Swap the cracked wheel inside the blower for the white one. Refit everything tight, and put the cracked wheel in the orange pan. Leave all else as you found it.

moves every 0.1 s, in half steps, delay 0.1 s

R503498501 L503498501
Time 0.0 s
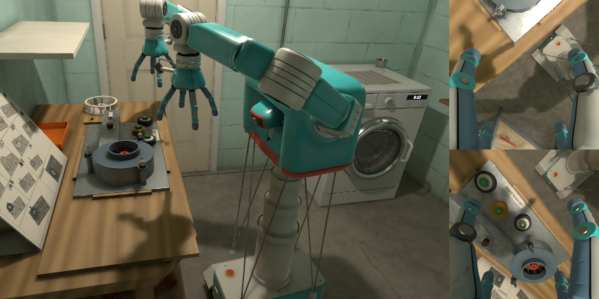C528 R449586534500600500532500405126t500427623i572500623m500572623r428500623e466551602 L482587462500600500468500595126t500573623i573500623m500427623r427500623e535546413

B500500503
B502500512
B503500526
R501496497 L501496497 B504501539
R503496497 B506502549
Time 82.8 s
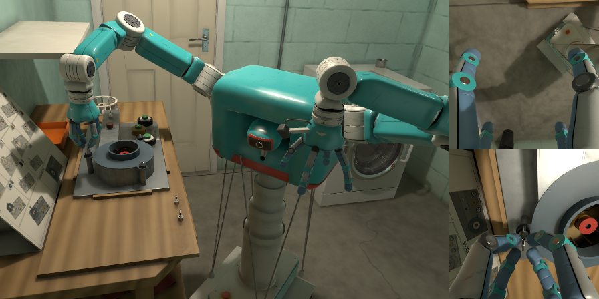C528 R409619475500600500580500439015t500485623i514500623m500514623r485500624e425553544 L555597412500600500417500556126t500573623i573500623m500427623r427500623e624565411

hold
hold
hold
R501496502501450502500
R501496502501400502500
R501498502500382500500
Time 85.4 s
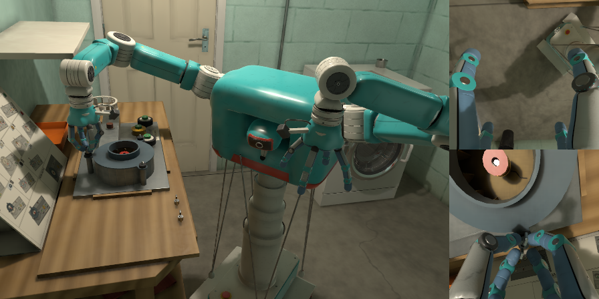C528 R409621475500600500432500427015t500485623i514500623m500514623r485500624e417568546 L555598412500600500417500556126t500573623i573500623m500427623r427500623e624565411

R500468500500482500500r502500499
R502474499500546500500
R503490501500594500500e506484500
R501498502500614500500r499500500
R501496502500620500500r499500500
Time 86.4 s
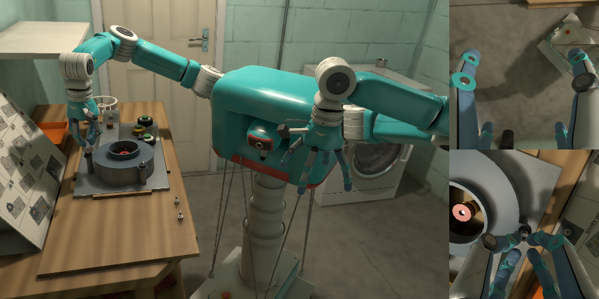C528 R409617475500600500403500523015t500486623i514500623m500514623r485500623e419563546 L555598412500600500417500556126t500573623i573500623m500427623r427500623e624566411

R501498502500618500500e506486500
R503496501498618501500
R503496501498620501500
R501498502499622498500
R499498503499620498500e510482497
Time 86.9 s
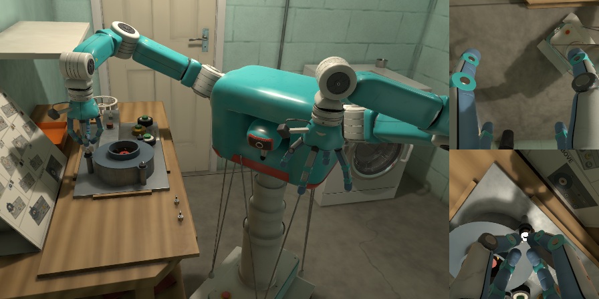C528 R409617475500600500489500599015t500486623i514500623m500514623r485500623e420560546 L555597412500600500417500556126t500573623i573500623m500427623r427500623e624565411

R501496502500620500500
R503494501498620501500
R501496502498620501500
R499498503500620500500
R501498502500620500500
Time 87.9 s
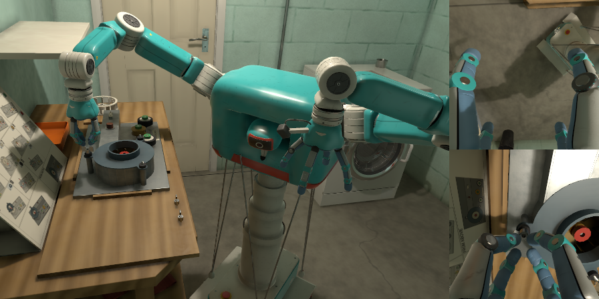C528 R409617475500600500586500449015t500486623i514500623m500514623r485500623e425553545 L555597412500600500417500556126t500573623i573500623m500427623r427500623e624565411

R501524502
hold
hold
hold
R501498502500450500500
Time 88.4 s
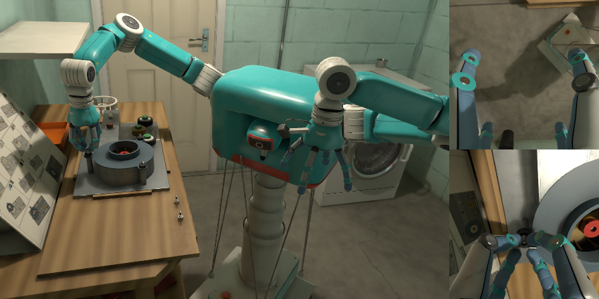C528 R409621475500600500579500439015t500486623i514500623m500514623r485500623e424554544 L555597412500600500417500556126t500573623i573500623m500427623r427500623e624565411

R503498501500400500500e494510502
R503498501500382500500
R503496501500380500500t500501500
R501498502503380501500
R500498500501380502500e494510500
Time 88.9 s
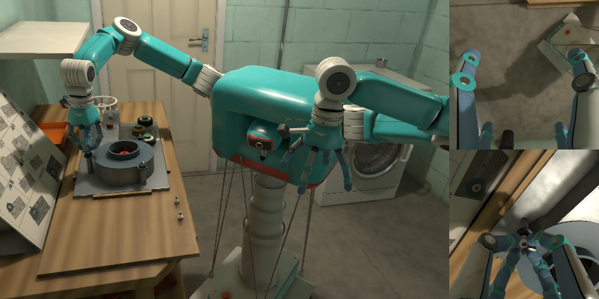C528 R409621475500600500596500526016t500485623i514500623m500514623r485500623e422557545 L555597412500600500417500556126t500573623i573500623m500427623r427500623e624565411

R502498499500380500500
R503498501500380500500t500501500
R503498501500382500500
R503498501501382502500e496508501
R503498501501380502500
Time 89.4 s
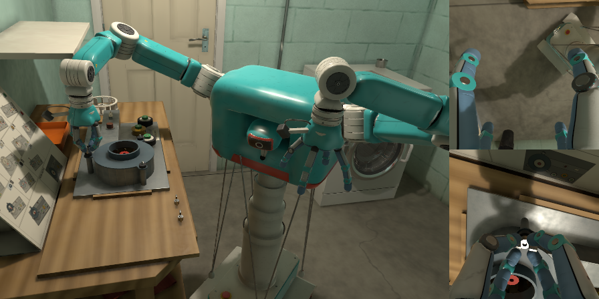C528 R409621475500600500519500598015t500486623i514500623m500514623r485500623e420561546 L555598412500600500417500556126t500573623i573500623m500427623r427500623e624565411

R503496501500380500500
R501498502502380499500
R501498502501380502500m500499500
R503496501501378502500e496508501
R501496502500380500500
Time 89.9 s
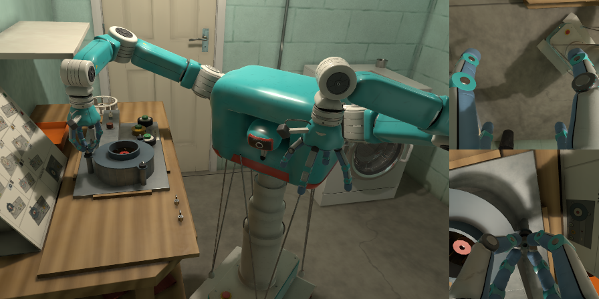C528 R409621475500600500427500568015t500486623i514500623m500515623r485500623e419564546 L555597412500600500417500556126t500573623i573500623m500427623r427500623e624565411

R500498500500380500500
R500498500500380500500e497508499
R502498499500380500500
R502496499501380502500
R502494499501380502500m500498500
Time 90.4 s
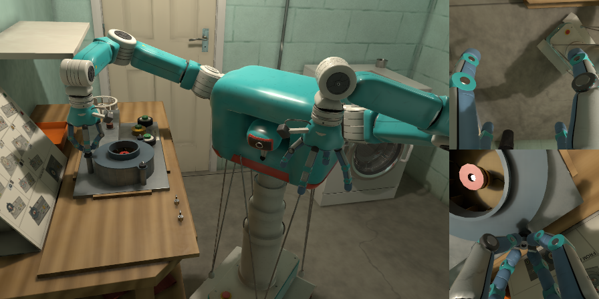C528 R409621475500600499411500454015t500486623i514500623m500515623r485500623e418566547 L555597412500600500417500556126t500573623i573500623m500427623r427500623e624566411

R502490499500388500500e499502498
R503478501500428500500t500499500m500498499e502494499
R503466501500482500500
R501474502500546500500
R501490502500594500500m500500499
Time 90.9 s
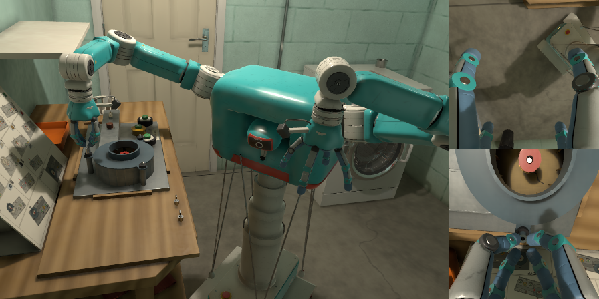C528 R409617475500600499452500412014t500485623i514500623m500513623r485500623e418567546 L555597412500600500417500556126t500573623i573500623m500427623r427500623e624565411

R501498502500616500500m500501500
R501498502500620500500t500501500e506486500
R503496501499620498500
R503496501497618499500
R501498502500620500500
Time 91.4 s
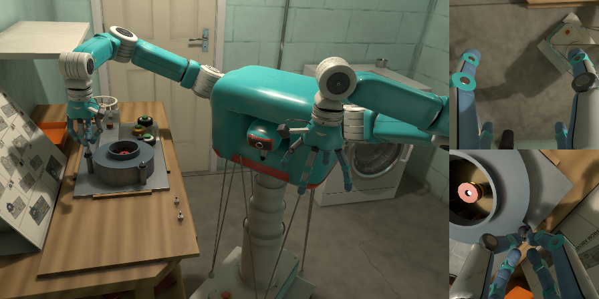C528 R409616475500600500400500501014t500486623i514500623m500514623r485500623e419564546 L555598412500600500417500556126t500573623i573500623m500427623r427500623e624565411

R499498503500620500500e506486498
R501496502500618500500
R503496501498620501500
R501498502498620501500
R501496502499620498500e508486499
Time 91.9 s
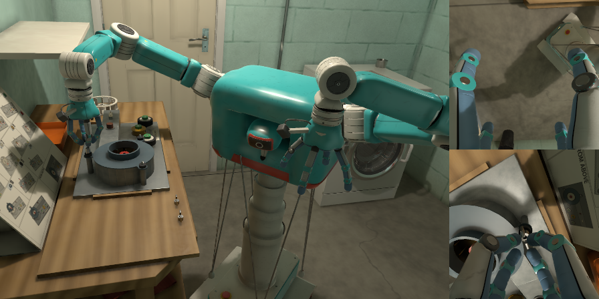C528 R409617475500600500457500590014t500486623i514500623m500514623r485500623e420561546 L555597412500600500417500556126t500573623i573500623m500427623r427500623e624565411

R501496502499620498500
R501496502500620500500
R501498502500620500500
R501498502498622501500e508484498
R501496502498620501500
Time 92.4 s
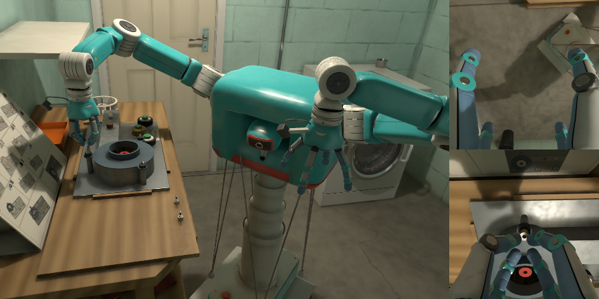C528 R409617475500600500554500584014t500486623i514500623m500514623r485500623e422558546 L555597412500600500417500556126t500573623i573500623m500427623r427500623e624566411

R503496501500620500500
R501498502500618500500
R500496500498620501500e511482496
R501496502497620499500
R503498501499612498500
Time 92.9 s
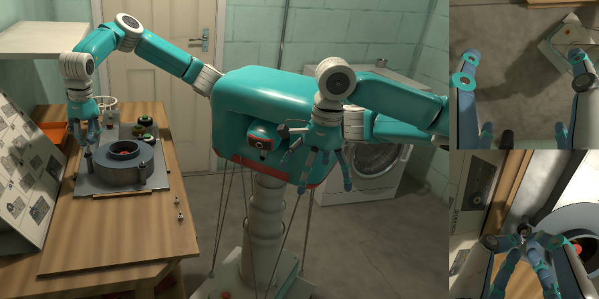C528 R409616475500600499597500477014t500486623i514500623m500514623r485500623e424554545 L555598412500600500417500556126t500573623i573500623m500427623r427500623e624565411

R501516502500570500500
R501530502500526500500
R501522502
R501506502
hold
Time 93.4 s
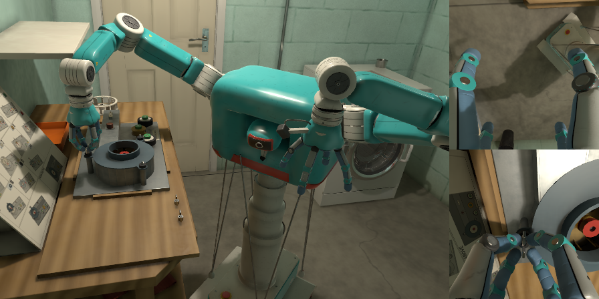C528 R409621475500600500579500439014t500486623i514500623m500514623r485500623e424554544 L555597412500600500417500556126t500573623i573500623m500427623r427500623e624565411

hold
R501498502500450500500
R500498500501400502500e494508502
R501498502501382502500
R503496501500382500500
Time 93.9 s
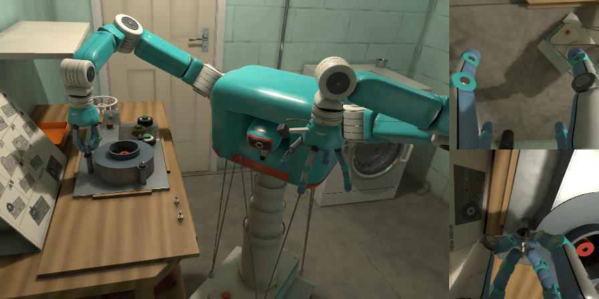C528 R409621475500600500598500482014t500486623i514500623m500514623r485500623e424555544 L555597412500600500417500556126t500573623i573500623m500427623r427500623e624565411

R501498502502380499500
R500498500500380500500r501500500
R503496501501380502500i500500499e494510502
R503498501501378502500
R500498500500380500500r501500500
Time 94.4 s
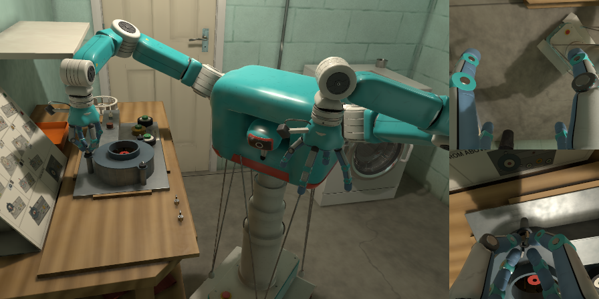C528 R409621475500600500560500580014t500486623i515500623m500514623r485500623e421559545 L555597412500600500417500556126t500573623i573500623m500427623r427500623e624565411

R500498500500380500500r501500500e494512502
R500496500500380500500i498500500
R502496499500378500500
R503496501500380500500
R503498501501380502500e496508501
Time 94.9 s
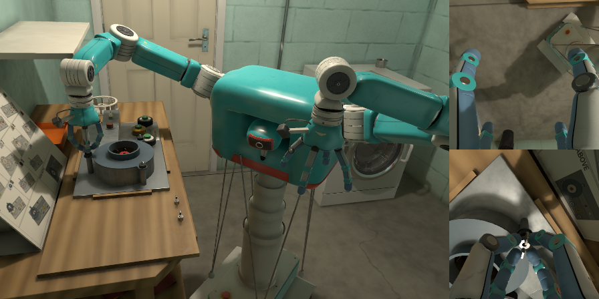C528 R409621475500600500453500588014t500486623i515500623m500514623r486500623e419563546 L555597412500600500417500556126t500573623i573500623m500427623r427500623e624565411

R502498499501380502500
R502496499500380500500
R503498501500380500500e496508501
R503498501500380500500
R503496501501380502500
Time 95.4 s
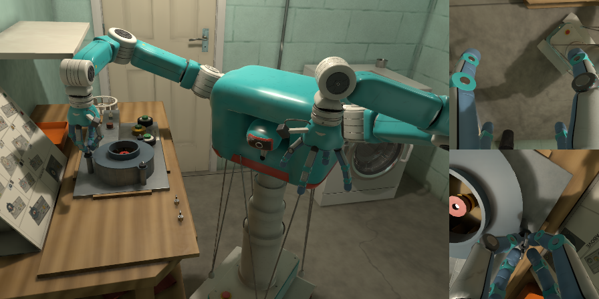C528 R409621475500600499400500497014t500486623i514500623m500514623r486500623e418565546 L555597412500600500417500556126t500573623i573500623m500427623r427500623e624565411

R501496502501380502500
R501494502501380502500e497506499
R501490502500388500500
R501478502500430500500r501500499
R500468500500482500500
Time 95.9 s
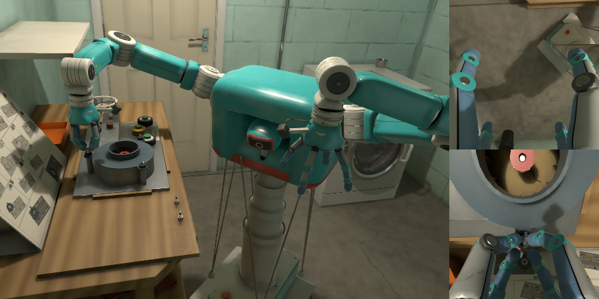C528 R409620475500600499453500412014t500486623i514500623m500514623r485500624e417568547 L555597412500600500417500556126t500573623i573500623m500427623r427500623e624565411

R502474499500542500500r502500499
R501490502500588500500e506486498
R501498502500608500500i501500500r500500501
R501496502500612500500r499500500
R501496502500612500500
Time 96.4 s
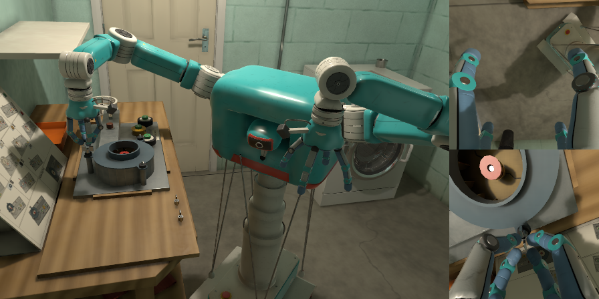C528 R409616475500600500411500454014t500486623i514500623m500514623r486500623e418565546 L555597412500600500417500556126t500573623i573500623m500427623r427500623e624565411

R501498502499612498500e504490501
R501498502499612498500
R503496501498612501500
R503498501500612500500
R501498502500612500500e506486500
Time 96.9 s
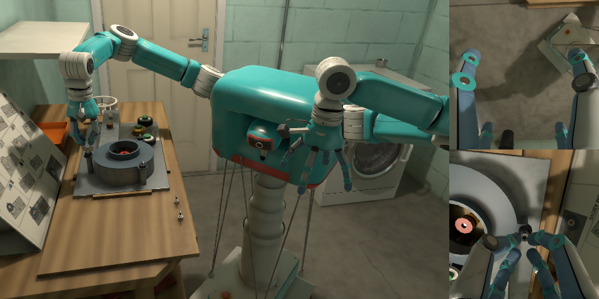C528 R409616475500600500416500554014t500486623i515500623m500514623r485500623e419563546 L555597412500600500417500556126t500573623i573500623m500427623r427500623e624565411

R501496502498612501500
R503496501498612501500
R501498502499612498500
R500498500499612498500e508486498
R501496502500612500500
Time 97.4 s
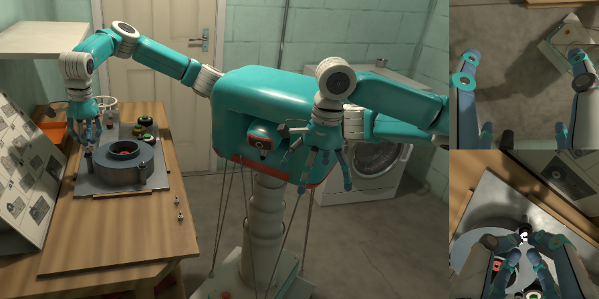C528 R409617475501600500504500600014t500486623i515500623m500514623r485500623e421560546 L555597412500600500417500556126t500573623i573500623m500427623r427500623e624565411

R501498502500606500500
R501522502500566500500
R501542502500524500500
R501530502
R501508502
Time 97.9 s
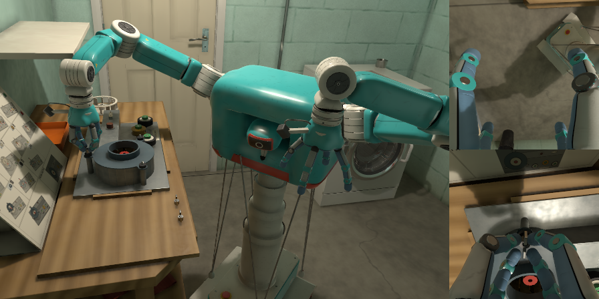C528 R409622475500600500561500579014t500486623i515500623m500514623r485500623e421559545 L555598412500600500417500556126t500573623i573500623m500427623r427500623e624565411

hold
hold
R501498502500458500500t500505500i496500500m500497500r503500500
R501498502500418500500i495500500m500496500r504500500e498504501
R501498502500402500500t500506500i499500500
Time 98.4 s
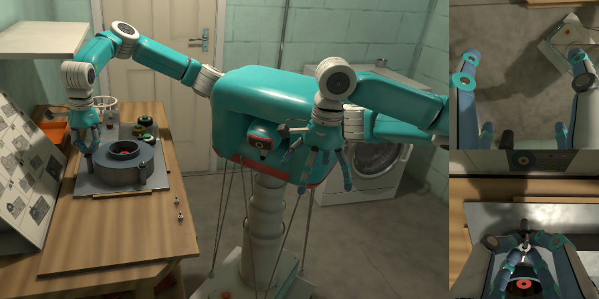C528 R409623475500600500543500590012t500488624i514500624m500513623r486500623e421560545 L555597412500600500417500556126t500573623i573500623m500427623r427500623e624565411

R502498499501400502500t500502499i498500499m500499500r501500500
R502498499500400500500t500505497i492500496m500494497r505500497
R501498502500402500500t500507495i488500494m500491494r508500495
R503498501500402500500t500507496i489500495m500491495r507500496e497506499
R502498499500402500500
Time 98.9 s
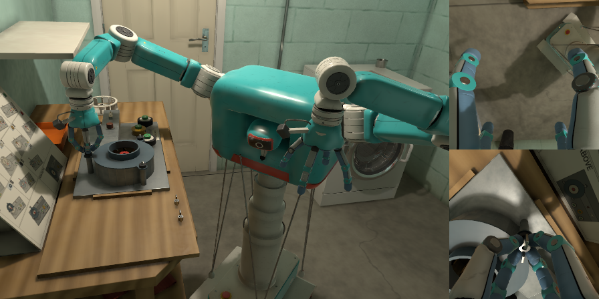C528 R409623475500600500455500589009t500489623i513500623m500512623r488500622e419563546 L555597412500600500417500556126t500573623i573500623m500427623r427500623e624565411

R502496499500400500500i491500496
R502496499500400500500
R502496499501400502500
R503496501500402500500e498504501
R503498501500400500500
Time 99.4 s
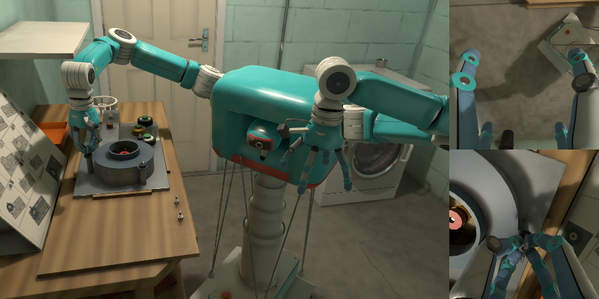C528 R409623475500600500401500517009t500489623i512500623m500512623r488500622e418566546 L555597412500600500417500556126t500573623i573500623m500427623r427500623e624565411

R502496499500408500500
R502490499500442500500
R504480499
R519466488500502500500
R536460474500514500500t500506497i493500497m500493497r505500498
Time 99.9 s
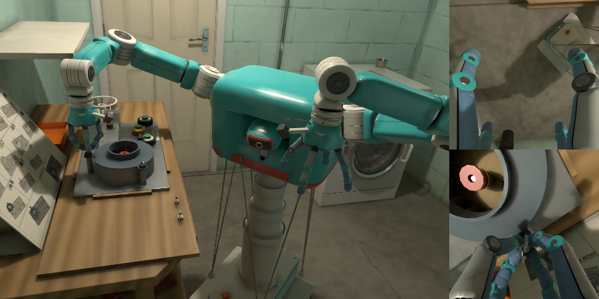C528 R409621475500600500407500464009t500489623i512500623m500512623r488500622e418566546 L555597412500600500417500556126t500573623i573500623m500427623r427500623e624565411

R557470455500520500500e518480457
R574484441500522500500e524480442
R583494436500524500500
R585498436500524500500t500505498i494500497m500494497r503500499
R586498433498524501500
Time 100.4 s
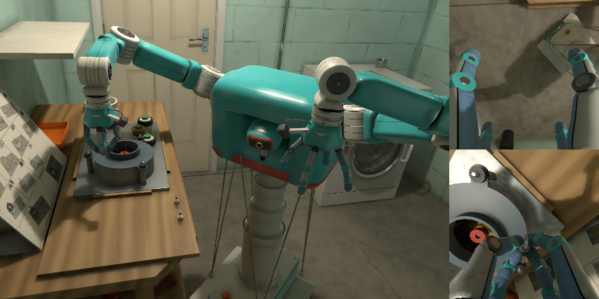C528 R427615460500600500401500483009t500489623i512500623m500512623r488500622e423562533 L555598412500600500417500556126t500573623i573500623m500427623r427500623e624565411

R584498434498524501500
R585498436498524501500e547490429
R585502436500524500500
R583512436500524500500
R581524437497524499500
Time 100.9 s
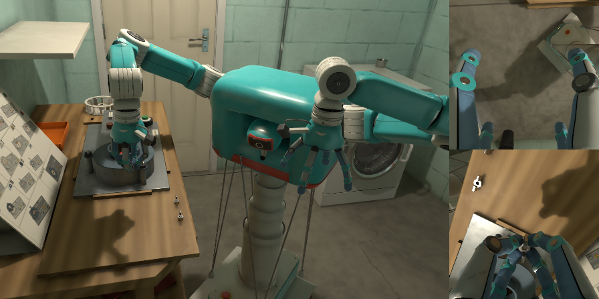C528 R450616441500600500400500506010t500489624i512500623m500512623r488500623e434560514 L555597412500600500417500556126t500573623i573500623m500427623r427500623e624565411

R577532440497524499500
R578536442500524500500
R577538440500524500500
R577538440498524501500
R574540443498524501500
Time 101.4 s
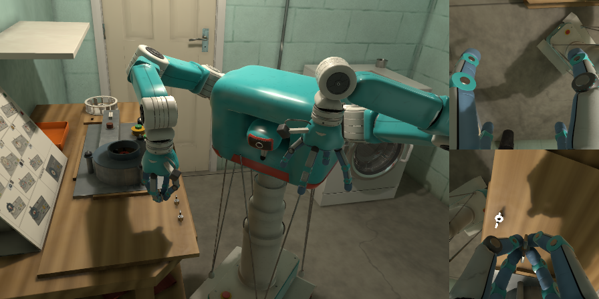C528 R471626424500600500404500528010t500489624i512500623m500512623r488500623e451567495 L555598412500600500417500556126t500573623i573500623m500427623r427500623e624565411

R571546446498522501500
R552556460498520501500
R530558476498516501500t500506497m500493497r505500498
R513546489i493500497
R506528498
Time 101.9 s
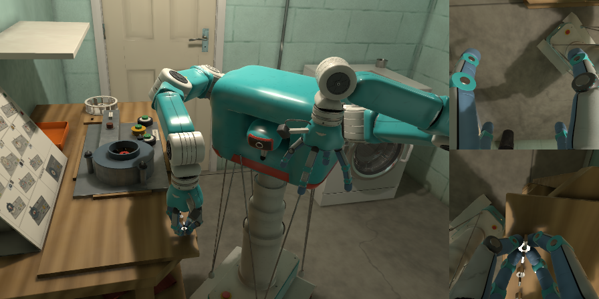C528 R484639413500600500411500545010t500489624i512500623m500512623r488500623e468579483 L555598412500600500417500556126t500573623i573500623m500427623r427500623e624565411

R501512502
Ri494500497m500494497r503500498
Rr504500498
Ri493500497m500493497
Rt500505497i495500497m500494497
Rt500502499i498500499m500498499r501500499
Rt500499500i501500500m500501500r499500500
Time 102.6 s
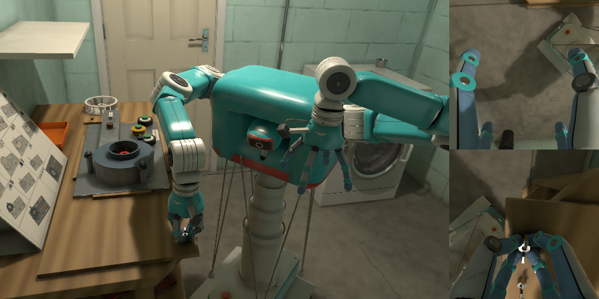C528 R485643412500600499411500545009t500489624i512500623m500512623r488500623e469581482 L555597412500600500417500556126t500573623i573500623m500427623r427500623e624565411

Rt500498500i502500500m500502500r498500500
Rt500496500i503500500m500504500r496500500
Rt500495500i505500500m500504500r495500500
Rt500485500i513500500m500512500r488500501
Rt500474499i524500499m500520500r480500500
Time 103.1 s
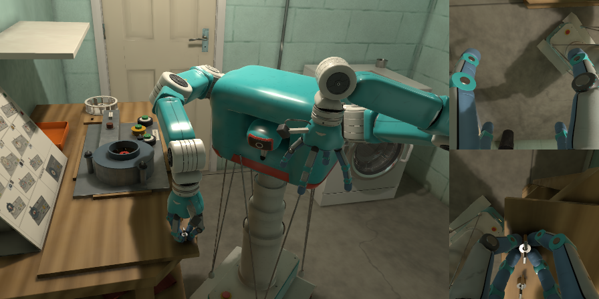C528 R484644412500600499411500545014t500487623i515500623m500515623r485500622e469581483 L555597412500600500417500556126t500573623i573500623m500427623r427500623e624565411

Rt500464498i534500498m500531500r473500501
Rt500459495i530500499m500531500r463500499
Rt500472499i527500500m500538498r455500496
Rt500486501i518500501m500532497r455500493
Rt500498503i510500501m500514499r472500495
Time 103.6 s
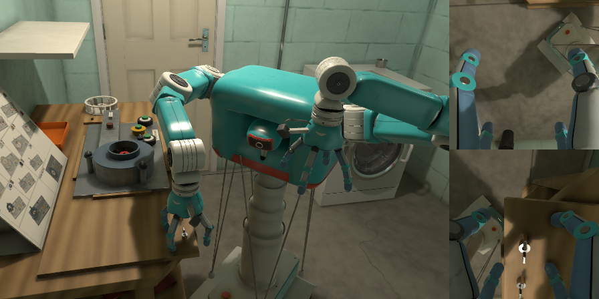C528 R484644412500600500411500545103t500439620i554500623m500555623r442500623e469581482 L555597412500600500417500556126t500573623i573500623m500427623r427500623e624565411

Rm500502500r500500501
Ri501500500m500495501r513500504
Rr514500504
Rm500497501
Rr504500501
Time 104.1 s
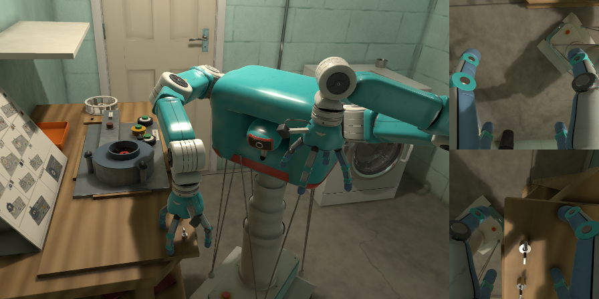C528 R484644412500600499411500545110t500439623i560500623m500562623r435500622e469581483 L555597412500600500417500556126t500573623i573500623m500427623r427500623e624565411

R501490502
R498468507500502500500
R492444515500504500500e488460510
R475432535500510500500e460442527
R459432555500516500500e435432546
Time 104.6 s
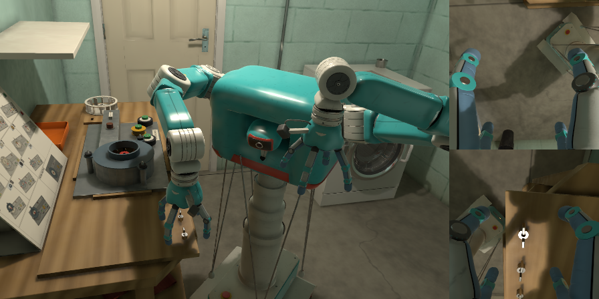C528 R484638414500600499411500546108t500439623i561500623m500561623r439500623e467577484 L555598412500600501417500556126t500573623i573500623m500427623r427500623e624565411

R447440571499520498500e422434558
R443448579501520497500e423442568
R441454579502520499500
R439454580502522499500
R440458582500522500500
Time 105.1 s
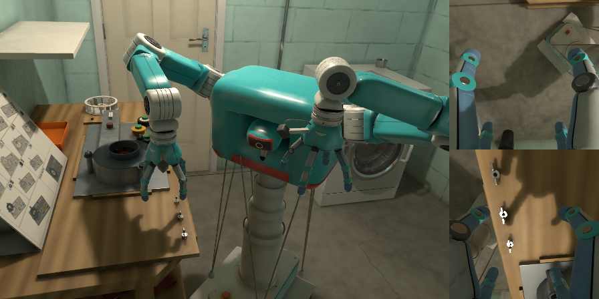C528 R468622434500600499422501562108t500439623i561500623m500561623r439500623e448560500 L555597412500600501417500556126t500573623i573500623m500427623r427500623e624566411

R439464584500520500500
R439476584502520499500
R435486586502520499500e454482586
R435492586502520499500
R435494588500520500500
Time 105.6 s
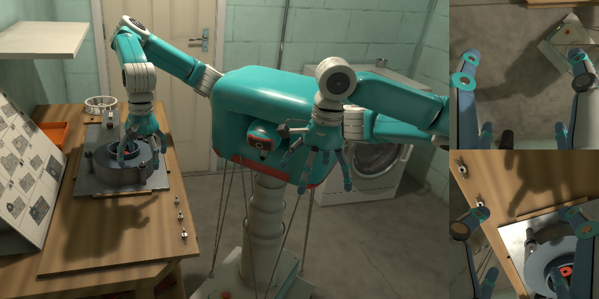C528 R451616457500600499436501576108t500439623i561500623m500561623r439500623e433553524 L555597412500600501417500556126t500573623i573500623m500427623r427500623e624565411

R435496588501520502500
R437498585503520501500
R447502571502518499500
R461506554500514500500
R479504532e495502531
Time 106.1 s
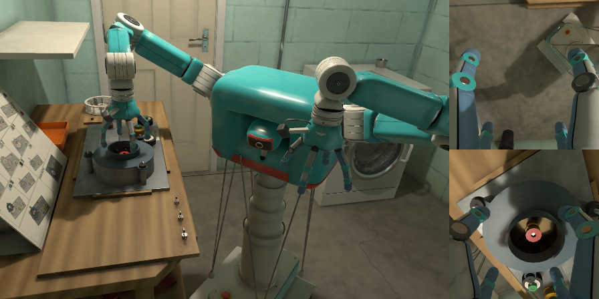C528 R437616477500600499449501586108t500439623i561500623m500561623r439500623e424554547 L555597412500600501417500556126t500573623i573500623m500427623r427500623e624565411

hold
hold
hold
R498516501
R498532501
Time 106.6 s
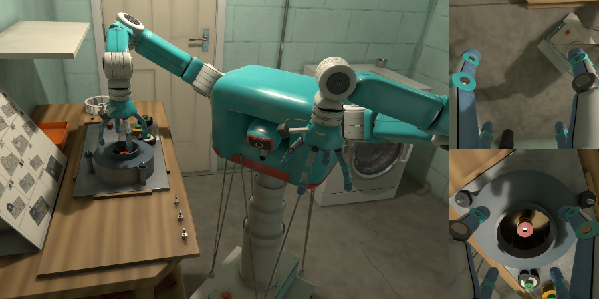C528 R434617481500600500452500588108t500439623i561500623m500561623r439500623e423554552 L555597412500600500417500556126t500573623i573500623m500427623r427500623e624565411

R498538501
R498532501
R501518502
R503504501500500500500
hold
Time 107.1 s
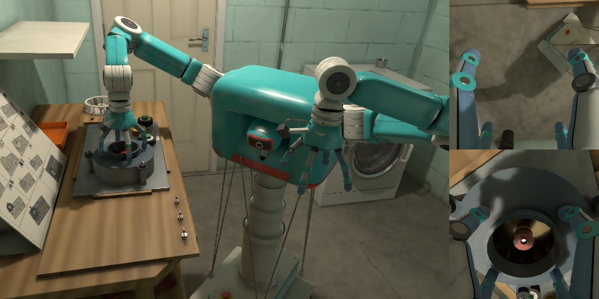C528 R433625481500600500452500588108t500439623i561500623m500561623r439500623e422557550 L555597412500600500417500556126t500573623i573500623m500427623r427500623e624565411

hold
Rt500503500i496500500m500496500r505500500
Rt500511500i489500500m500488500r512500500
Ri488500500r512500500
Rt500509500i489500500m500488500r512500500
Rt500505500i489500500m500489500r510500500
Rt500495500i496500500m500496500r505500500
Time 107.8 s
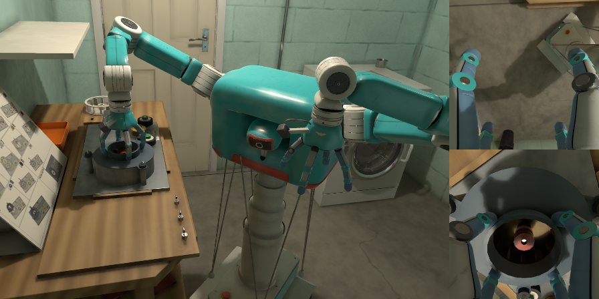C528 R433625481500600500452500588088t500449623i551500623m500551623r449500623e422557550 L555597412500600500417500556126t500573623i573500623m500427623r427500623e624565411

Rt500503501i486500499m500486499r515500499
Rt500511500i476500497m500476497r525500497
R501494502t500515499i472500495m500472495r529500495
R501486502i472500495
R500478500
